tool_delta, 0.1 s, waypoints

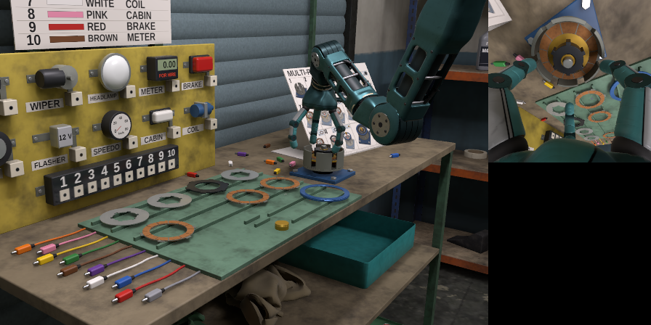R 190 322 1391, -9 99 -4, -9 -5 -99, 108, tips 0 -66 153, 53 31 152, -52 30 153. Base. Camera 414, 0 26 97, 100 -1 0

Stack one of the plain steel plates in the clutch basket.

R493504486500500500490t500492500i489494500m510494500 B500500500
